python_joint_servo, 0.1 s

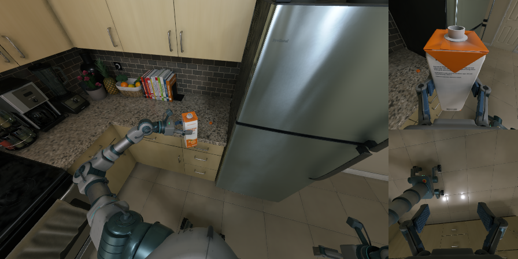R joints 66 116 -54 142 -73 90 -150, 205 -420 192, 0 0 -100, 0 -100 0, 96. L joints 44 69 -28 116 -74 43 -22, 517 226 300, 57 -76 -30, -80 -60 0, 66. Torso joints 420. Base. Head 20 47. Camera 65 26 809, 64 24 -73, 34 -94 0
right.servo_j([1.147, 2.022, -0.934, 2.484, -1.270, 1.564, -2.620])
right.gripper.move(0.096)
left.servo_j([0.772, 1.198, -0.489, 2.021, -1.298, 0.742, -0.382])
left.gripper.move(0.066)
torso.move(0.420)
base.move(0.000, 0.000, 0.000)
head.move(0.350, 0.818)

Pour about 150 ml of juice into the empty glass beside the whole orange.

right.servo_j([1.140, 2.002, -0.925, 2.480, -1.273, 1.572, -2.605])
left.servo_j([0.770, 1.190, -0.488, 2.006, -1.290, 0.744, -0.396])
left.gripper.move(0.060)
base.move(-0.043, -0.004, -0.079)
